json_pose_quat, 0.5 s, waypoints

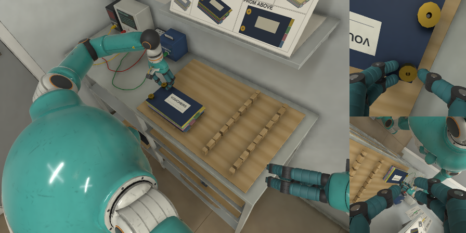R 287 -369 364, -14 79 -60, -65 38 66, 19, tips 0 -19 145, 12 18 146, -12 18 147. L 444 226 74, 1 -1 -100, -30 95 -1, 27, tips 0 23 145, 12 -21 146, -12 -21 146. Base. Camera 94 -389 786, 30 51 -81, 72 -67 -16
{"right": {"position": [0.287, -0.369, 0.364], "rotation": [0.097, -0.341, 0.826, 0.438], "gripper": 0.019, "thumb": [0.000, -0.019, 0.145], "index": [0.012, 0.018, 0.146], "middle": [-0.012, 0.018, 0.147]}, "left": {"position": [0.444, 0.226, 0.074], "rotation": [0.006, -0.150, 0.989, -0.004], "gripper": 0.027, "thumb": [0.000, 0.023, 0.145], "index": [0.012, -0.021, 0.146], "middle": [-0.012, -0.021, 0.146]}, "base": [0.000, 0.000, 0.000]}

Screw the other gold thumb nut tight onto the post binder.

{"right": {"gripper": 0.020, "thumb": [0.000, -0.020, 0.146], "index": [0.012, 0.017, 0.146]}, "left": {"position": [0.443, 0.226, 0.074], "rotation": [0.004, -0.067, 0.998, -0.001], "gripper": 0.020, "thumb": [0.000, 0.019, 0.145], "index": [0.012, -0.019, 0.146], "middle": [-0.012, -0.019, 0.147]}}
